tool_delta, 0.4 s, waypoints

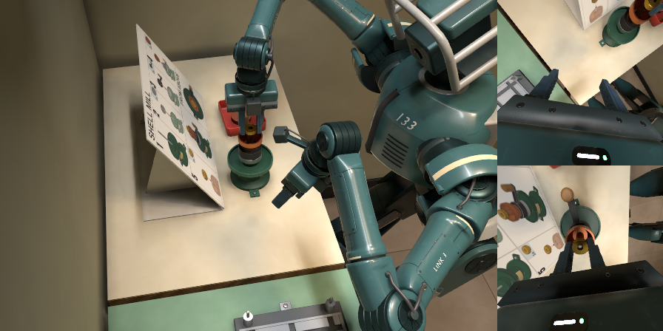R 8 906 955, -1 100 0, 99 1 14, 27. L 89 867 738, -32 91 26, 61 -1 79, 78. Base. Camera 1894, 0 73 68, 100 0 0

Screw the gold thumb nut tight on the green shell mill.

R500500500500500470510 L500500500 B500500500
